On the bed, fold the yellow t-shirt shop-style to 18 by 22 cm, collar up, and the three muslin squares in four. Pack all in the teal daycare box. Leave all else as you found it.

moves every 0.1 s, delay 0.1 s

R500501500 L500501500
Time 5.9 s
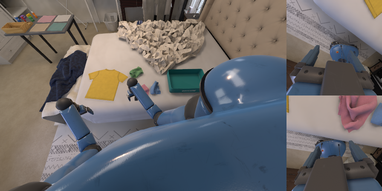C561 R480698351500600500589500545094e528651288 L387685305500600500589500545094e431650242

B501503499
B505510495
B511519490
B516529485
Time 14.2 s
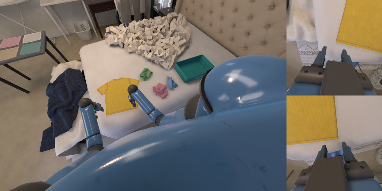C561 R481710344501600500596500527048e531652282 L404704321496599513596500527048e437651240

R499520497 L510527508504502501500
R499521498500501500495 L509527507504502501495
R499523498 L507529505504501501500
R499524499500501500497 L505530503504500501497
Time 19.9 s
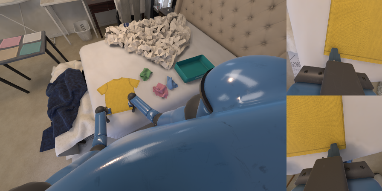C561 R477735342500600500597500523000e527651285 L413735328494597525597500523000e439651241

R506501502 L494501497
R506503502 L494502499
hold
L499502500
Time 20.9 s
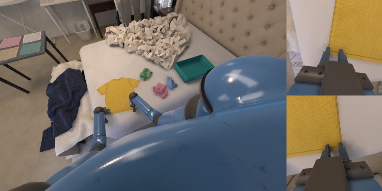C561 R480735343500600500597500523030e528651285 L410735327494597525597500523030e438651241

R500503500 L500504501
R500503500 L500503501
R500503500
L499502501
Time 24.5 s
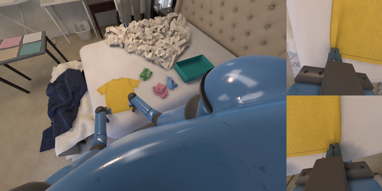C561 R477736342500600500597500524006e527651286 L412736328494597525597500523003e438651243

R498504500500500500490
hold
R499505500
hold
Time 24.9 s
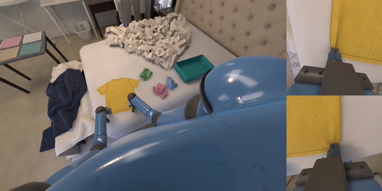C561 R477736342501600500597499524002e526651286 L413736328494597525597500523003e438651243

hold
hold
L501506500
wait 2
R500502499 L501503500
R500500499 L502500499
R501497497 L502497497
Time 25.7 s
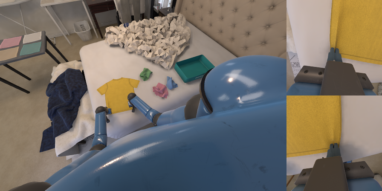C561 R477735342500600500597500524002e527651286 L413736328494597525597500523003e439651242

R502494495 L502495495
R503495491 L503495491
R504497488 L504497488
R504499486 L505499485
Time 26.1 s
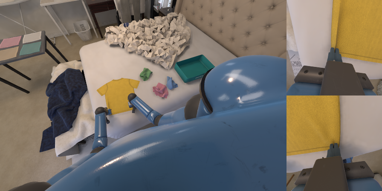C561 R478733339500600500597500524002e529652283 L414733325494597525597500523003e440652239

R505500484 L505501484
R506501484 L505501484
R506502484 L505501485
R505502485 L505502485
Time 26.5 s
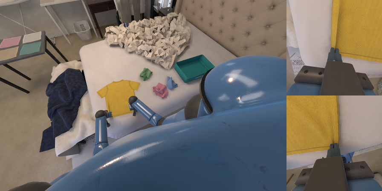C561 R480732332500600500597500524002e533653278 L416733318494597525597500523003e442653231

R505503486 L505503485
R505505486 L505503486
R504506486 L505504486
R504506487 L505505488
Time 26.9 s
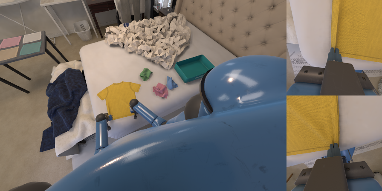C561 R482733326500600500597500524002e537654273 L419734311494597525597500523003e444654225

R504506489 L504505489
R503505492 L503504492
R502504495 L502503495
hold
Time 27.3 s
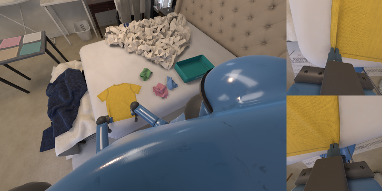C561 R484735321500600500597500524002e540654271 L420735307494597525597500523003e445654220

R500502499
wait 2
R503501501500500500519
R506500502500500500532
R507493504501499501500
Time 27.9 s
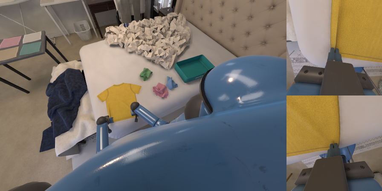C561 R484735321500600500597500524002e541654270 L420735307494597525597500523003e446654220

R506485506502498501500
R501479508505495501500
R495477510508493502500
R490481511508492503500
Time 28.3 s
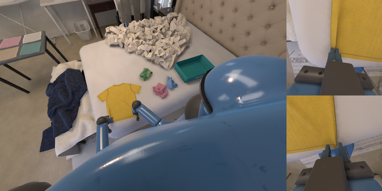C561 R486729324499600504596500528034e543654267 L420735307494597525597500523003e446654220

R487486512508492503500
R485488513508493504500
R483489513508493504500
R480491515509494504500
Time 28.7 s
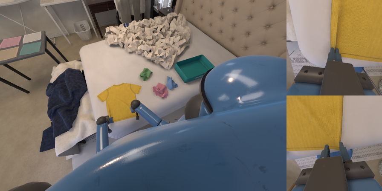C561 R481721329493598516592501539034e545654267 L420735307494597525597500523003e446654220

R477492516509494504497
R475493516509493505500
R473495517509493505500
R473497516508494505500
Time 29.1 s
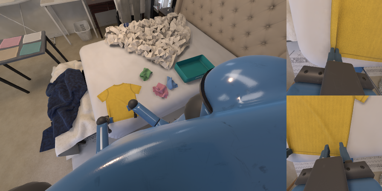C561 R471717336484595528588501548031e542654269 L420735307494597525597500523003e446654220

R474498514507495505500
R480499511506497504500
R487500507504498502500
R493500503
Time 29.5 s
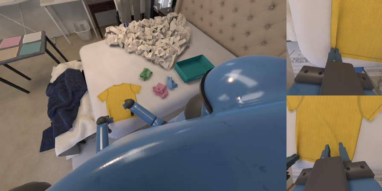C561 R461716342476590536584501554031e538654272 L420735307494597525597500523003e446654220

R498501501
hold
hold
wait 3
Re502505499 Le501505497
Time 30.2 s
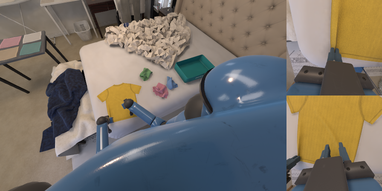C561 R459716343475589537583500555031e537654273 L420735307494597525597500523003e446654220

Re502508498 Le501508496
Re502509499 Le501509495
R500500500e502510499 L500500500e501509496
Re502512499 Le501511496
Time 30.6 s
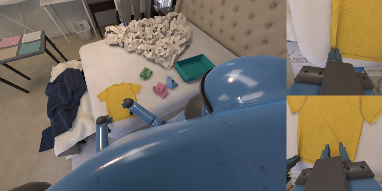C561 R459713343475589538583500555031e537654273 L420732307494597525597500523003e446654219

Re501513499 Le501513496
Re501514499 Le501514496
Re501516500 Le501515496
Re500517500 Le501517496
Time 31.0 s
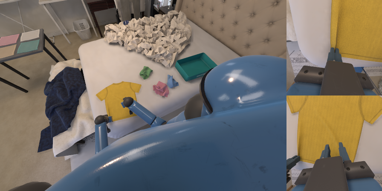C561 R459707343475589538583500555031e537654272 L420727307494597525597500523003e446654217

Re500518500 Le501518496
Re499519501 Le501519497
Re498520501 Le501520497
Re498520502 Le501520498
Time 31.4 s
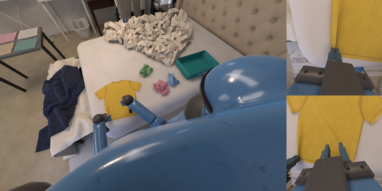C561 R459699343475589538583500555031e537654273 L420719307494597525597500523003e447654216

Re498520502 Le500520499
Re497520502 Le500520500
Re496520503 Le500520500
Re496520503 Le500520501
